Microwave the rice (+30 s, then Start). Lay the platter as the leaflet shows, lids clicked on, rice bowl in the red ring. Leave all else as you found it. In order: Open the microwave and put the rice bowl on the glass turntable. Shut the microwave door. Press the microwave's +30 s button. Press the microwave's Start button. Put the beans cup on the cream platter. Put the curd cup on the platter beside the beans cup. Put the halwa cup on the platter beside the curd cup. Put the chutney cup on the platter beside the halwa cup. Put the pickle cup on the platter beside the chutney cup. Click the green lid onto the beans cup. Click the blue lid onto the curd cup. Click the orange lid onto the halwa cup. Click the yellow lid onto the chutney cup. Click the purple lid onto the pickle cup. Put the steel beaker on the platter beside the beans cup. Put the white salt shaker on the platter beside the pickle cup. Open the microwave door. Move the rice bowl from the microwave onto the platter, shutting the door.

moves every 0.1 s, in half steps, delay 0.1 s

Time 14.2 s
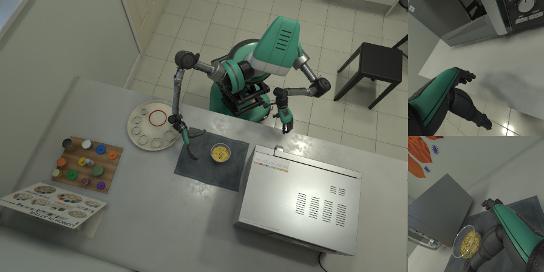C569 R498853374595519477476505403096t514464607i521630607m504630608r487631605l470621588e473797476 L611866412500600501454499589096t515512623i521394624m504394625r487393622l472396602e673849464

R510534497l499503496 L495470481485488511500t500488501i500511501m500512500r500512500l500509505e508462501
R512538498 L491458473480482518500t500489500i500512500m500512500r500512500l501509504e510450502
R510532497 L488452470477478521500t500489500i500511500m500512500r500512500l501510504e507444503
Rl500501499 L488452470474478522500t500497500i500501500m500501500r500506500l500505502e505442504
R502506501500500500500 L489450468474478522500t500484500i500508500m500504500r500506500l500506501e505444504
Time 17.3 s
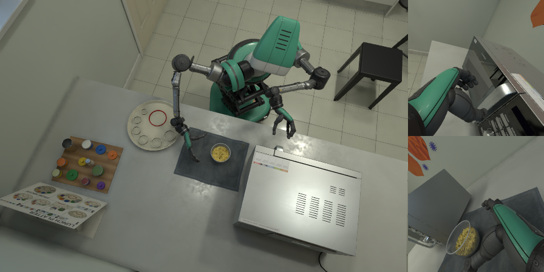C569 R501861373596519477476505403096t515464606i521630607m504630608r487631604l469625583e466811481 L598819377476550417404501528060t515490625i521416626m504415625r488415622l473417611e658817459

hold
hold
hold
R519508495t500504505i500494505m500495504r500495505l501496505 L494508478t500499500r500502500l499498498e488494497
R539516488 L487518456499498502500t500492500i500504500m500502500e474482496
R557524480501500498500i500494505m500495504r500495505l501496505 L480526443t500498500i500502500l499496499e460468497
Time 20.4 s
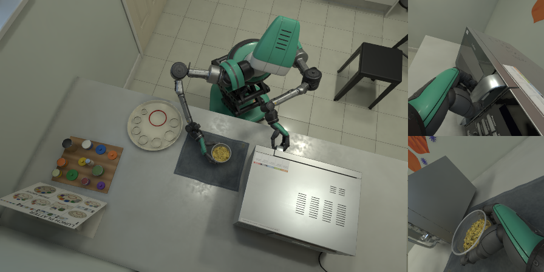C569 R522868367595519477476505403096t516488623i521606623m504603625r487601622l472599605e462821475 L592827360477550417404500526023t516472624i520436625m504432625r487436622l472437609e646815456

Rm501478499r501492501
Rt499549503m501480499
hold
hold
hold
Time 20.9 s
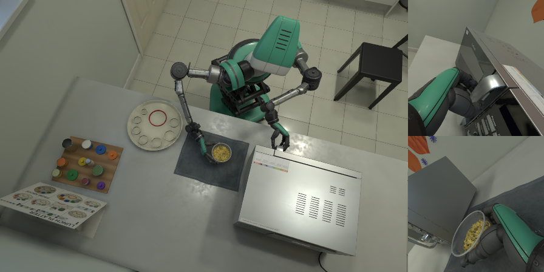C569 R522868367596518477475505403096t515485622i522606624m504600626r488599622l472597606e462822475 L593827360477550416404500526023t516473624i520436625m504433626r487436622l472439609e646815456

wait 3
R500494504t500549504r500494501 L502498505499502502500
R500466504 L507498516499504502500
R506436507499496502500 L512498529499508502500
R524414522497488501500 L523498546499512502500t502460481
R543414543497476501500t504549504i499474504m501482499 L531498562501518503500e583498529
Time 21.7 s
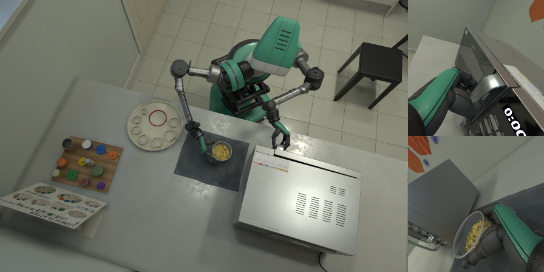C569 R523860368596519478477505403096t512484621i522605625m504600626r487599622l472597606e464817476 L594827363474550417405501530023t516472624i520437625m504433626r487436622l472439609e650815457

R557436557496468500500 L544500573501526503500e607502544
R565460564494462500500 L555500584499530502500e624510562
R572472569494460500500t504548504i499475504 L565500590499534502500e630520579
R577474567494460500500 L572500591500536500500e626528595
R586476560494464500500 L579500589502536501500e619536612
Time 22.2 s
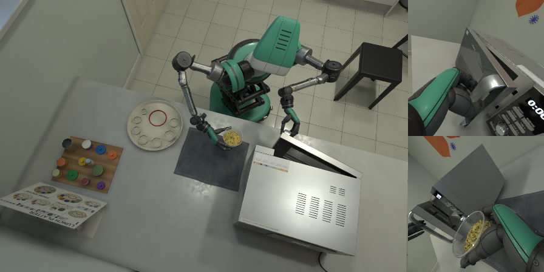C569 R539847384598519507507501400096t514485622i521604625m504600626r487599622l472597606e468806480 L607827383455550426415500552023t515472624i520436625m504433626r487436622l472439609e677816470

R597478549496468499500 L581500584501536503500e605540625
R607480529496478499500 L585500579499536502500e588540638
R610486509 L589500574500536500500e571542646
R611492492498500499500t502547504r500494501 L593500569502536501500e552538647
R611496479498508499500 L595500563501536503500t502462482m501517493
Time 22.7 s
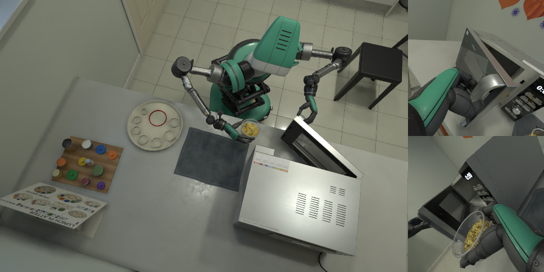C569 R565843393595520525526498404096t515485622i521604625m503600626r487599622l472597606e467808472 L630827402435551443434501575023t516471624i520435625m504432626r487435622l472439609e701826503

R611498470498514499500 L600500557501536503500
R608496467498518499500 L601498550499536502500
R599498466500522500500t502546505m501481500e514614389 L595498542499532502500
R594498468502524501500 L586498534499528502500
R587494464500530500500 L571496528501524503500
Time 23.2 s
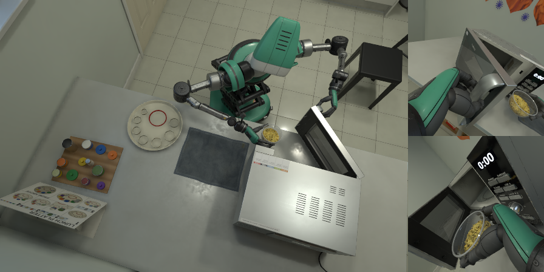C569 R593844385597520513514497401096t515485622i521604625m503600626r487599622l472597606e467830446 L655827413422551464458500591023t516470624i520434626m504430626r487434622l472439609e705833530

R584492460498536499500 L555496524501520503500t501464483i500525491m500519493r501510496
R576492459498542499500t501545504 L533496520501514503500
R567492462498544499500 L513496516t504462481m501517494r501507498
R561494464498542499500e602538416
R559494465498542499500e611532426 Lr501506498
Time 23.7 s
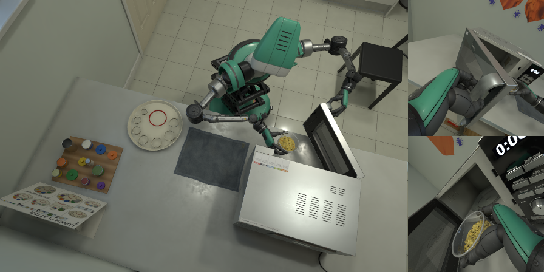C569 R613843374596520481481497402096t515485622i521604625m503600626r487599622l472597606e485845420 L665827416418550473469500595022t516469623i525435626m504430626r487433622l472439609e705836532

R553494469498538499500e605524440
R543496478500530500500
R527496487500520500500
hold
hold
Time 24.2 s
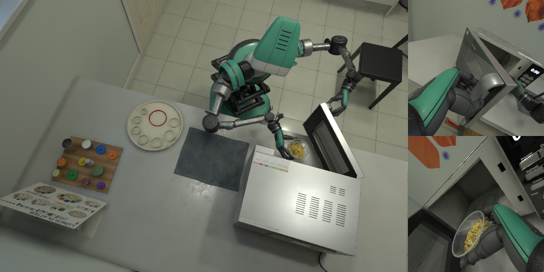C569 R624843366588520458457498410096t515485622i521604625m503600626r487598622l472597606e508851407 L665828416418550473469500595022t516468623i525435626m504429626r488432622l472439609e705835532

hold
hold
hold
R500492506
R499490508
R496488509
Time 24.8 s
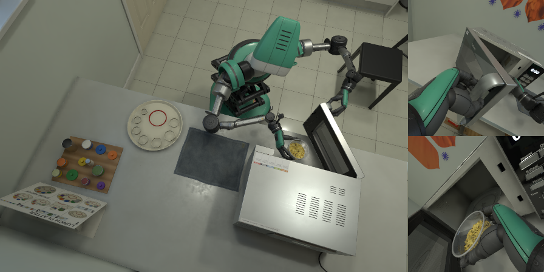C569 R623843366588520458457497410096t515485622i521604625m503600626r487598622l472597606e509851406 L665828416418550473469500595022t516468623i525435626m504429626r488432622l472439609e705835532

R496490509 Lr500506499
hold
hold
R503494475498508499500e521518495
R508496441498518499500
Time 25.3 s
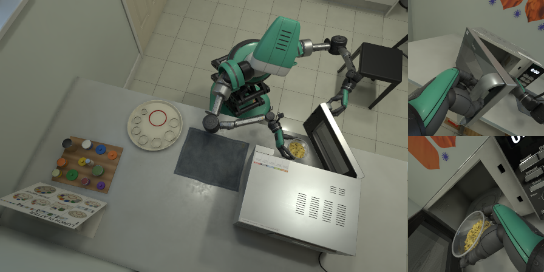C569 R623842366588520457457497410096t515485622i521604625m503600626r487598622l472597606e509851406 L665828416418550473469500595022t516468623i525435626m504429626r487432622l472439609e705835532

R511498412499528497500
R512494399497532497500e573526488
R512494393498532495500t500544505m501480500r501493501
R508498392500532496500
R499498392500528496500e568494492
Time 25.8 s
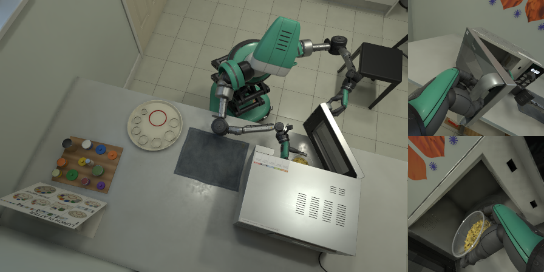C569 R627843343577518439438498421096t515485622i521604625m503600626r487598622l472597606e524857404 L665828416418550473469500595022t516468623i525435626m504429626r487432622l472439609e705836532

R491500391500522496500e559498497
R482502392500518494500e556504500
R480508393502516494500e555498502
R478510397502516494500e560486500
R479510406500516494500e566476502
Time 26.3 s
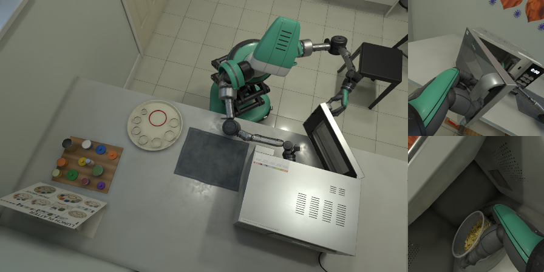C569 R625846313565517426424502434096t514484622i521603625m503600626r487598622l472597606e540857403 L665828416418550473469500595022t516468623i525435626m504429626r487432622l472439609e705835532

R484516436501512496500
R489514468502506501500
R495506491
hold
Rt501554503m501484498r500497500
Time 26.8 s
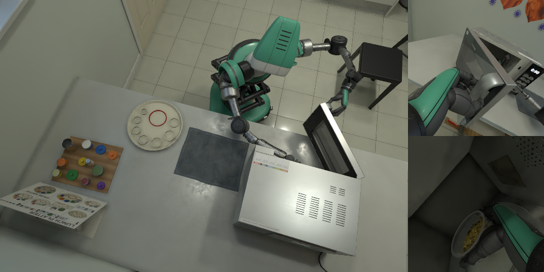C569 R623850297559517421420504441096t515484622i521603625m504599626r487598623l472597606e551853404 L665827416418550473469500595022t516468623i525434626m504429626r487432622l472439609e705835532

hold
hold
hold
R497496503
hold
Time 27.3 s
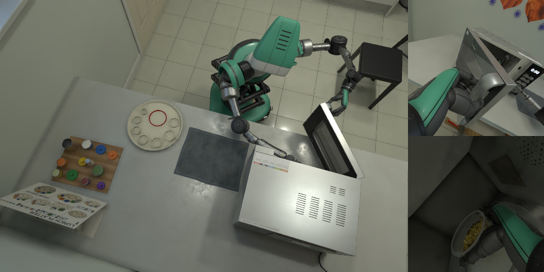C569 R623850297559517421420504441096t516486622i521605624m504601626r488599622l472597606e551854404 L665828416418550473469500595022t516468623i525434626m504429626r487432622l472439609e705835532

hold
hold
R497496503502502501500
hold
hold
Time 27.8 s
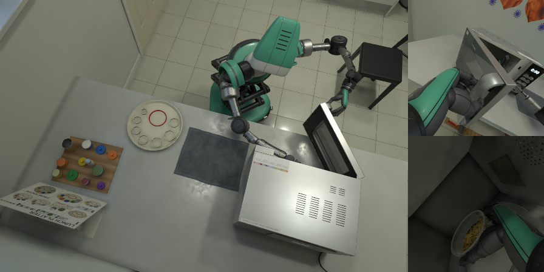C569 R623851297559517421419504441096t516486623i521605624m504601625r488599622l472597606e551854404 L665828416418550473469500595022t516468623i525434626m504429626r487432622l472439609e705835532

hold
hold
hold
hold
R499492504500500500500
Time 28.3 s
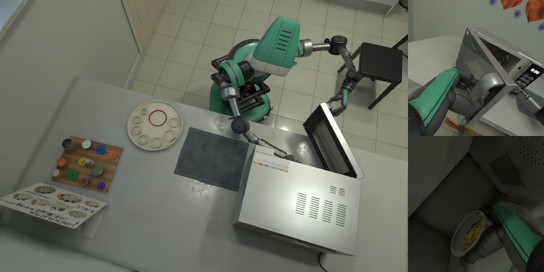C569 R622851297559517421419504441096t516486623i521605624m504601625r488599622l472597606e551853404 L665828416418550473469500595022t516468623i525434626m504429626r487432622l472439609e705835532

hold
hold
R498494506
hold
Rt500526505i500487503m500491500r500497500
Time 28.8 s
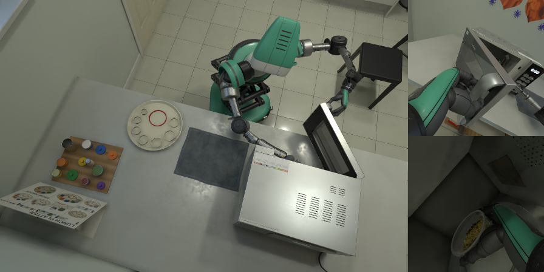C569 R622850297559517421419504441096t516486623i521605624m504601625r488599622l472597606e551853404 L665828416418550473469500595022t516468623i525435626m504429626r487432622l472439609e705835532

Rt500499500i500499500m500499500r500499500
Ri500501499m500501500r500501500l500501500
Rt500499499i500501499m500501500r500502500l500502499
Rt500500499i500502499m500502500r500503500l500502499
Rt500499499i500503499m500503500r500503500l500503498
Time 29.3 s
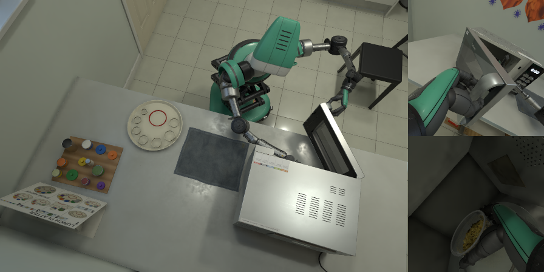C569 R622851297559517421419504441096t516483621i521607623m504603625r487601622l472597606e551853404 L665828416418550473469500595022t516468623i525435626m504429626r487432622l472439609e705835532

Rt500492495i500509495m500513495r500513495l499512493
R500494504t498489493i500514491m500517491r500517491l500517489
Rt497486490i500514490m500512492r500518489l499520485
Rt499492494m500511492r500512492
Rt501497498i500504497
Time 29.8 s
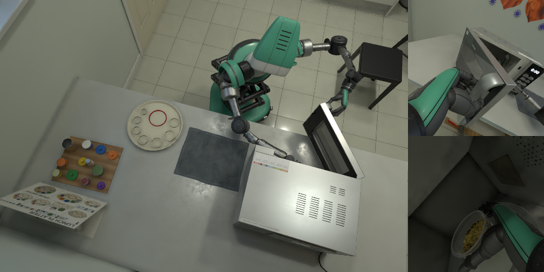C569 R622851297558517421419504441096t514472614i521620615m504618618r487618614l472613596e551853404 L665828416418550473469500595022t516468623i525435626m504429626r487432622l472439609e705835532

Rr500503498l499503497
R496490522499504502500m500501499
R490486548500508504500l500501499
R490478575501510509500
R494468592500510511500
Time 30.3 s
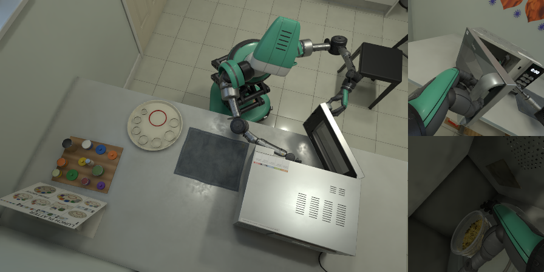C569 R622850301556519419418503443096t515469612i521624612m504624613r487625609l471620589e549855404 L665828416418550473469500595022t516468623i525435626m504429626r487432622l472439609e705835532

R505460601500502511500e467504496
R518454602500494511500e470496495
R524450602501484513500e472494495
R525450605501478513500e471494497
R518450606502472512500e462494498
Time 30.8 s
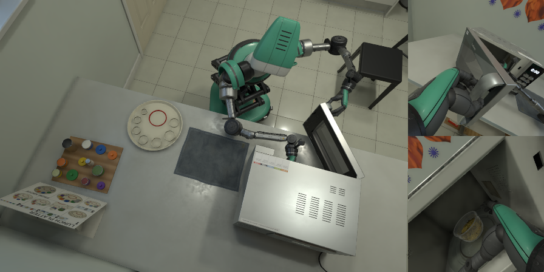C569 R623842325555525420419496442096t515469612i521624612m504624613r487625609l471621589e540856403 L665828416418550473469500595022t516468623i525435626m504429626r487432622l472439609e705836532

R510458605503468510500e453496499
R503466600505464510500e446496500
R497470595505462510500e441496503
R490472591504460512500e440492504
R481470585505462515500e439486506
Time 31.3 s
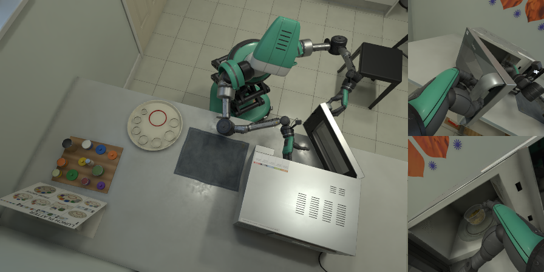C569 R626833350572533439439491422096t515469612i521624612m504624613r487625609l471621589e529855403 L665827416418550473469500595022t516468623i525435626m504429626r487432622l472439609e705835532

R474466578505466521500e442478505
R463462571503470525500e446470507
R456464562501474530500e450466506
R449462553499480534500e455462506
R447462546499482536500e463460507 L481494510499498502500
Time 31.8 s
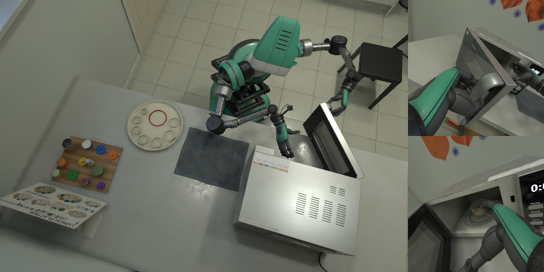C569 R619827369578549462465484408096t515469612i521624612m504624613r487625609l471621589e515849404 L665828416418550473469500595022t516468623i525435626m504429626r487432622l472439609e705835532

R446460543499484536500e467460508 L457496507499490502500
R444460543499486536500 L428496497502482501500
R441462541498486538500 L403496490502474501500
R436470537500486539500 L386498479501470503500
R424474535501486537500 L381498470501468503500
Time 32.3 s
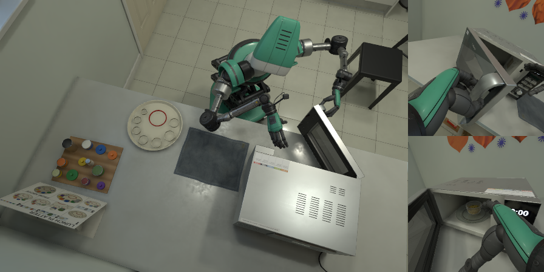C569 R604819379563572471485474405096t515469612i521624612m504624613r487625609l471621589e506840406 L654828414422551463457500590022t516468623i525435626m505429626r487432622l472439609e705833530

R408482531504488534500 L382498462501468503500
R396492524505490532500 L385498455499466502500e478462375
R391504515507492526500e418490556 L389498448499466502500
R387512509508494523500 L393498438499466502500
R386514505509496521500 L398498432499466504500
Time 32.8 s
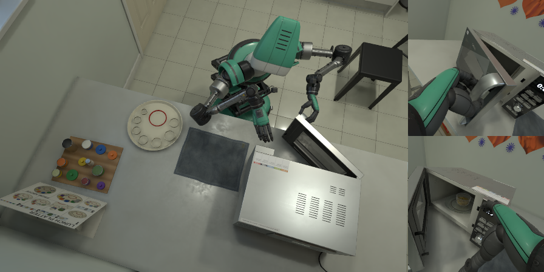C569 R580818385542588478503474403096t515469612i521624612m504624613r487625609l471621589e491835415 L627827401437551441432500573021t517469623i525435626m505429626r487432622l472439609e701825503

R387516503510498519500 L405498424499466504500t504463481i495522491e403466365
R389518504510498519500 L413498416499466502500e390464381
R389518504510498519500 L419498412499466502500e380470397
R389518504510498519500 L429498412499468502500m500515496e377484413
R390518502508498518500 L442498417499472502500e385490433
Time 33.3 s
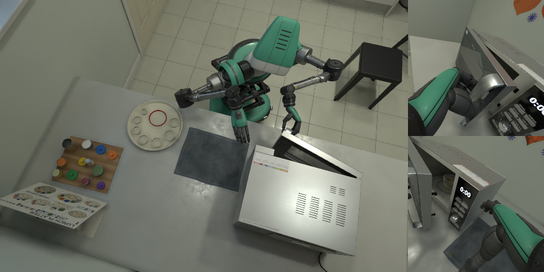C569 R550823386526596487510483402096t515469612i521624612m504624613r487625609l471621589e469831440 L605827380457551425413500550021t516470624i522437625m504431625r487434621l472439609e676816470

R390518502508498518500 L458498432499476504500e406496454
R390520502510498519500 L472498450497482503500t504461480i498520492e430500470
R390520502509498521500 L483498461497486503500e447500481
R392520502509498521500 L487498467497490501500
R402516502508498518500 L489498468499490502500
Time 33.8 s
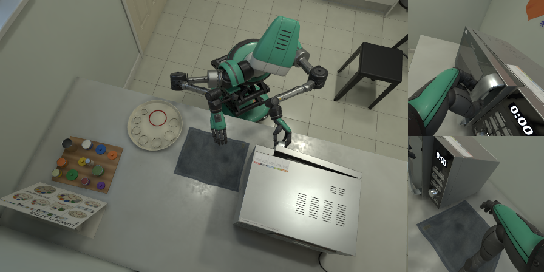C569 R521829386510599495514493401096t515469612i521624612m504624613r487625609l471621589e462828464 L595827364472551419406500533021t516471624i522438625m504431625r487434621l472439609e654815458

R424516502507498514500e497508529 L490498470499490502500t504460480i498519493
R452510502505500510500e499504519 L494498476
R478504500e500502506 L500500485497496503500
R496498500499500502500 Li498516494
hold
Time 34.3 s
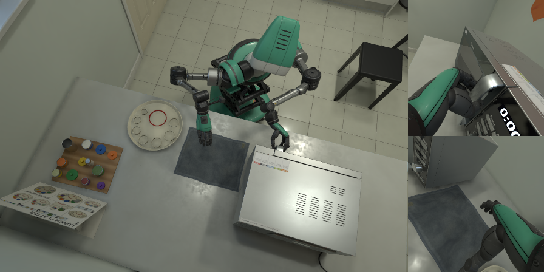C569 R504832387500600500516500401096t515469612i521624612m504624613r487625609l471621589e461829472 L592827359477551417404500527020t515471623i522439624m504432626r487434621l472439609e645815456

hold
L501500498500500500500
hold
hold
hold
L500500500500500500500
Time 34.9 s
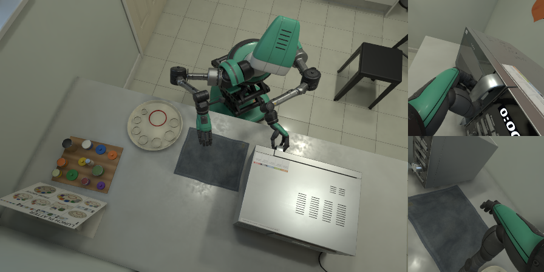C569 R504832386500600499516499401096t515469612i521624612m504624613r487625609l471621589e461829472 L592827359478551417404500526020t515470623i522439625m504431626r487434621l472439609e645815456

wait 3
Lt502471488i499512496m500511497r501502500
L503500497497500503500t500491498i500504499m500503499r500501500
L504498495496502505500t500501500i500499500m500499500r500499500l500499500
Lt500501500i500499500r500498500l500498500
L502500494t500501499i500498500m500498500r500497500l500497500
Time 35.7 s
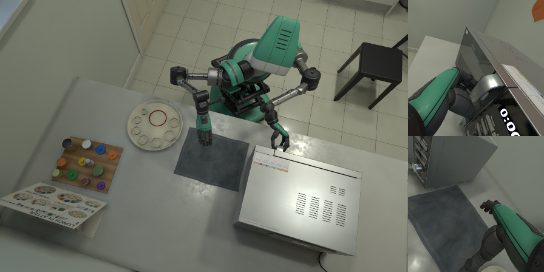C569 R504832387500600499516499401096t515469612i521624612m504624613r487625609l471621589e461829472 L592827359477551417404500526023t515472624i523438625m503431626r487434621l472439609e645815456

Li500497500m500497500r500497500l500497500
Lt501505500i500493500m500494500r500494500l500492500
Lt500512500i499488500m500490499r500489500l500487501
Lt500515501i499486501m500490500r501488500l500487500
Lt500509501m500494500r501493500l501488500
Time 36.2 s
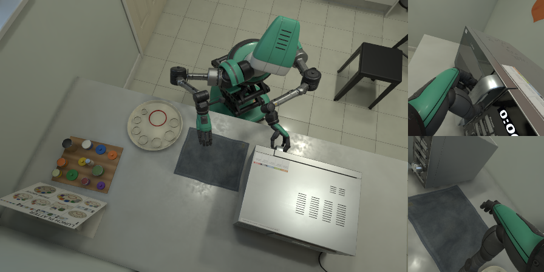C569 R504832386500600499516499401096t515469612i521624612m504624613r487625609l471621589e461829472 L592827358476550417404499527036t515478624i522430625m503425626r487426621l472430610e646816456

Lm501499500l501492499
hold
Lt500499500
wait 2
L501498503
L500498504
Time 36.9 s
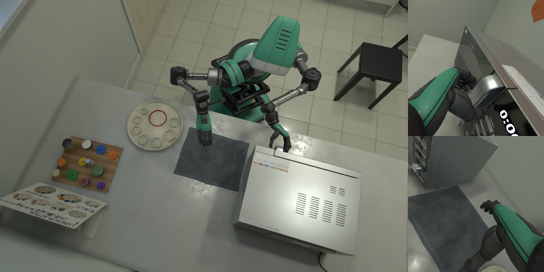C569 R504832386500600499516499401096t515469612i521624612m504624613r487625609l471621589e461829472 L592827358476550417404499527052t515487624i521420626m504419625r488419621l473417609e646816456

L502498505
L504498512
L509494536501500498500
L512492556500502496500
L510496562500508485500e546480520
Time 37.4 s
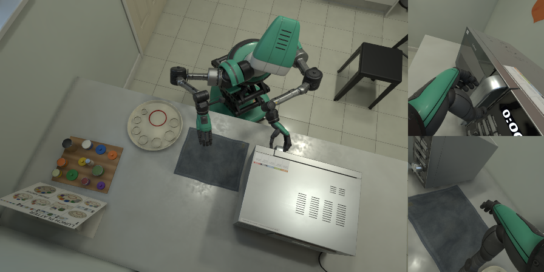C569 R504832386500600499516499401096t515469612i521624612m504624613r487625609l471621589e461829472 L593827362477550417404500527052t515487624i521420626m504419625r488419621l473417609e649815457

L502504555501516477500
L492514538501520470500
L486520520502522468500
L483522510502522467500
L484520509501522466500
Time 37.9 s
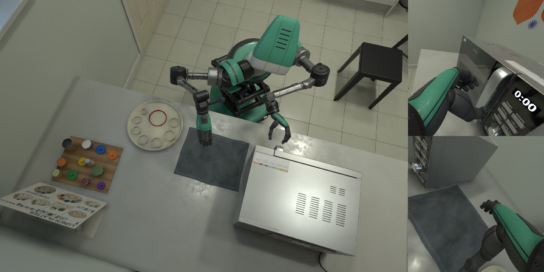C569 R504832386500600499516499401096t515469612i521624612m504624613r487625609l471621589e461828472 L593829373476555420410519540052t515487624i521420626m504419625r488419621l473417609e657812461

L483520510501522466500
L480520512500522468500e502486507
L481520510502520468500e500486506
L483522510502520468500e502486507
L483518510500522468500e503486508
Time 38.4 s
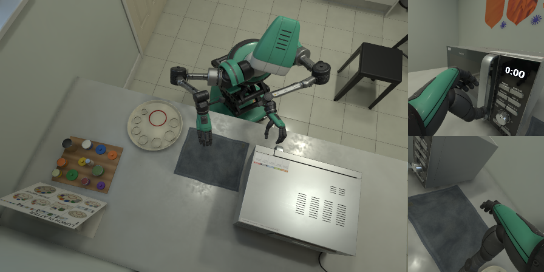C569 R504832386500600499516499401096t515469612i521624612m504624613r487625609l471621589e461829472 L588835376479563425429542556052t515487624i521420626m504419625r488419621l473417609e658809462

L482520512500522468500e502486507
L482522512500522468500e498488506
L483520510500522468500
L483522510502522468500
L481520510502522468500
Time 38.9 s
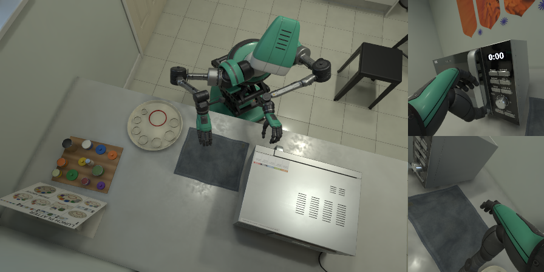C569 R504832386500600499516499401096t515469612i521624612m504624613r487625609l471621589e461829472 L584840379484568429456559567052t515487624i521420626m504419625r488419621l473417609e658806464

L480520512500522468500
L480520512501522466500e493480508
L482520512502522468500
L483518510501520470500
L486516507501516475500
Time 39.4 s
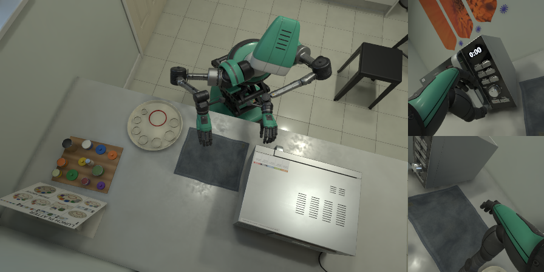C569 R504832386500600499516499401096t515469612i521624612m504624613r487625609l471621589e461829472 L580846382491573432489567574052t515487624i521420626m504419625r488419621l473417609e657802465

L489512506501512481500
L494506504
L497502503499502497500
hold
hold
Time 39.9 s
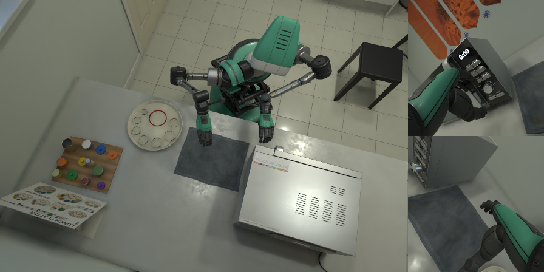C569 R504832386500600499516499401096t515469612i521624612m504624613r487625609l471621589e461829472 L577849383495574433504567574052t515487624i521420626m504419625r488419621l473417609e656801466

Li500499500
Lt518491501i500487499m500494501r500499501
Lt544469492i502470495m499478502r499489500l498496499
Lt553446475i504449481m500455496r498471498l495488497
Lt535432459i505452475m500439480r496452488l490471487
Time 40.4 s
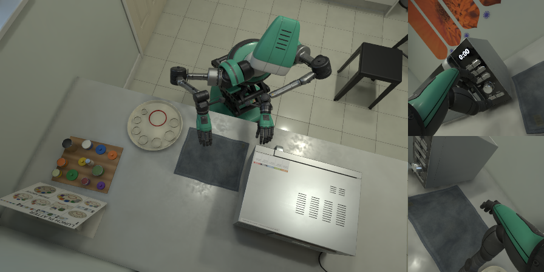C569 R504832386500600499516499401096t515469612i521624612m504624613r487625609l471621589e461829472 L577849383495574433504567574053t545471623i522400624m504406628r487413622l472415609e656801466

Lt498434455i503471481m500450475r496449477l490469482
Lt485457468i501489490m500472480r497465479l493477484
Lt486480485i500496496
Lt494497500i501502502m500509508r500499498
Lt497508510i502509508m500559524r502533520l501510508
